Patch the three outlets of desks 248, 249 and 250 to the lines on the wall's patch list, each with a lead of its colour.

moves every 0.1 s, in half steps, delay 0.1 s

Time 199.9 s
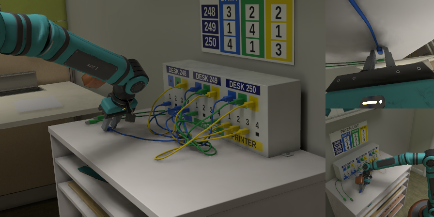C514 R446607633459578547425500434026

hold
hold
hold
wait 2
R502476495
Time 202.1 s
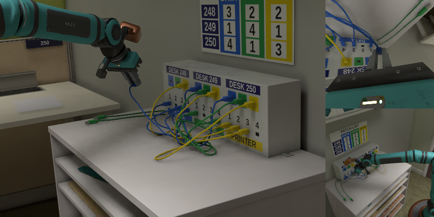C514 R473573644537577552419499558014

R569484532502586495500
R577498538502570495500
R583508542501552496500
R576518539501530497500
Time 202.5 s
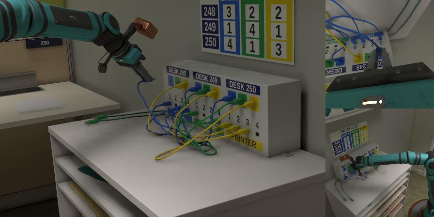C514 R485572650556576533449500586014

R564520530
R541514519
R522506509
hold
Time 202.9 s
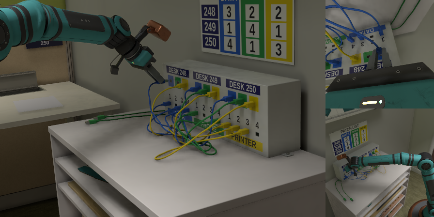C514 R492575654557576531452500588014

hold
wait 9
R501498497
R504498501
R507498502
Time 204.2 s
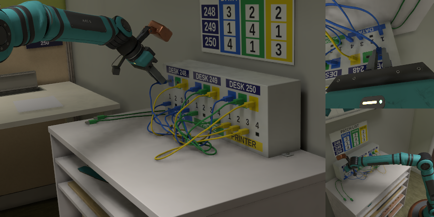C514 R492575654558576531452500588014

R512498504
R512498504
R515498505
R512498504
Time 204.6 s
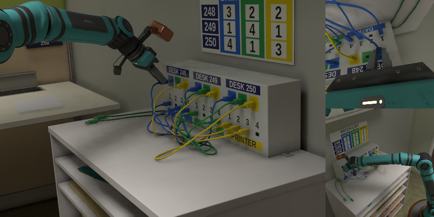C514 R494575655558576531452500588014

hold
hold
hold
R510498503
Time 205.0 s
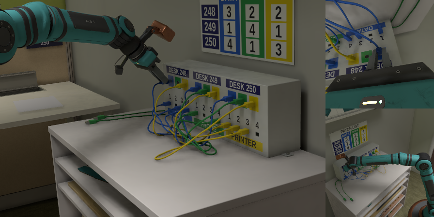C514 R494575655557576531452500588014

R513498506501500497500
R517498507
R518498508
R518498508503500497500
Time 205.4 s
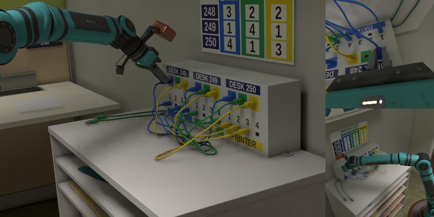C514 R495575656557576531453500588014

R520498508
R518498508504500494500
hold
hold
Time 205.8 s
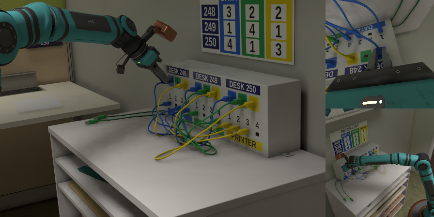C514 R496575656557576531453500588014

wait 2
R504498501503500497500
R499498496501500497500
R496498495
hold
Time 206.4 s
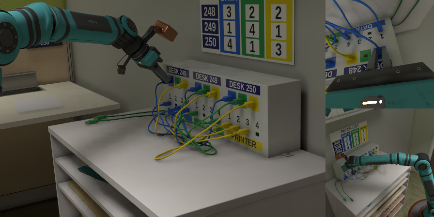C514 R496575656558575531453500588014

hold
hold
hold
R499496496
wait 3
R499496496500500500512
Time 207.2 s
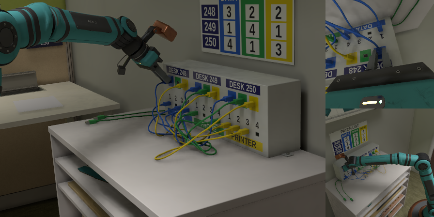C514 R496575656558575531453500588014

hold
hold
hold
R494490496
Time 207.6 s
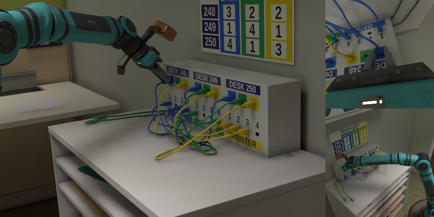C514 R496575656558575531453500588026

R479474488
R458454483500492500500
R432440482500474500500
R419442487501452502500
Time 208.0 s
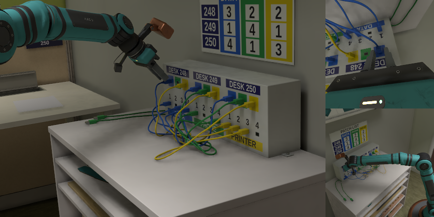C514 R491571655557575533450501587026

R420458495501430502500
R429474504501416502500
R440490511500410500500
R446498515500408500500
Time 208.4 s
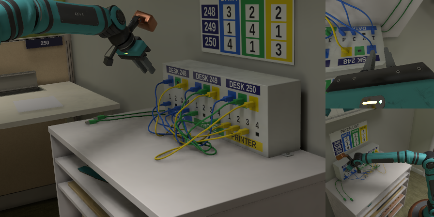C514 R480566655541576551422501562026

R447506517501406502500
R445510520501404502500
R446514522501402502500
R445518524503402501500
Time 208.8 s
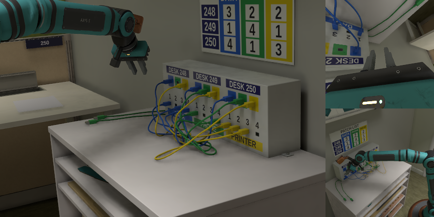C514 R471568658509577563401501512026

R444522527503402501500
R443524525501402502500
R442528527501402502500
R443530525499402503500
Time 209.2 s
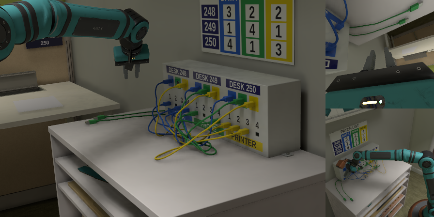C514 R464571662482577561405501470026

R445532524499402503500
R447534523499402503500
R447536523499402503500
R448536521499402503500
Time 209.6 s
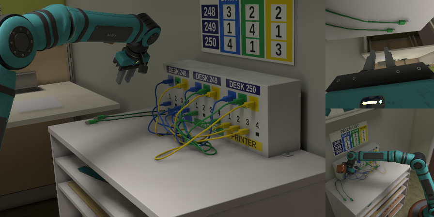C514 R456577666455577544431501428026

R452538520498402501500
R453538517497402499500
R455538516498402494500
R459540515498402494500
